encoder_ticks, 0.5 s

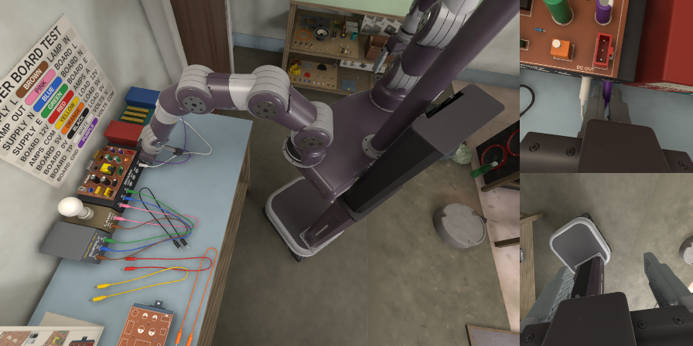R joints 52 -7 21 138 0 28 -31, 189 -353 226, 0 0 -100, -35 -94 0, 94. L joints 49 51 32 65 37 4 -41, 441 614 49, 35 34 -87, 70 -71 0, 11. Torso joints 764. Base. Camera -171 535 872, 35 -27 -90, -56 -83 4
2639,1964,2285,3622,2044,2368,1692,94,2606,2628,2410,2782,2471,2093,1582,11,764,0,0,2048

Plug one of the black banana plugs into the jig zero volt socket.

2639,1964,2285,3622,2045,2367,1691,94,2611,2558,2401,2873,2457,2085,1599,26,764,0,0,2048
